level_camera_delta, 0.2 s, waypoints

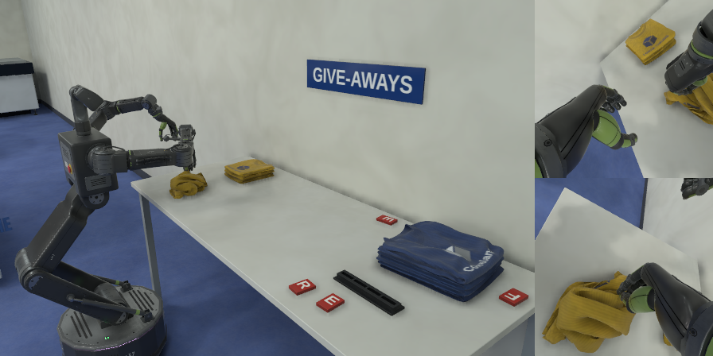R -452 722 2192, 8 96 -27, -25 28 93, 0, tips 15 51 120, 22 55 126, 2 55 125, -12 50 122, -28 51 109. L -560 585 2321, -11 99 -9, -81 -14 -56, 59, tips 15 -10 124, 21 -84 126, 4 -84 125, -13 -84 121, -27 -87 109. Base. Camera 828, -1 34 94, 100 3 0

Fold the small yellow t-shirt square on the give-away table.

R500494500504501501500t507529480i498476488m503486493r500500500l500500500 L500500500500500499499t500500500i500501500m500500500r500500500l500500500
